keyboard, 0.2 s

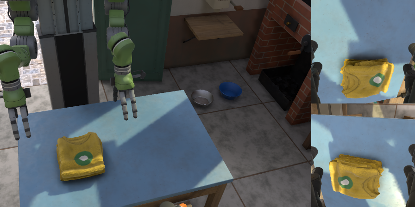R -408 902 807, 9 97 -23, -35 24 90, 126, tips 18 -74 146, 18 74 147, -18 74 147, -18 -74 147. L -46 901 929, 8 97 -23, 35 -24 -91, 126, tips 18 74 147, 18 -74 147, -18 -74 147, -18 74 147. Base. Camera 1096, 6 68 73, 100 -8 0

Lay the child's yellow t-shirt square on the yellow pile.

R> a12 r1 w8 L> d6 w14
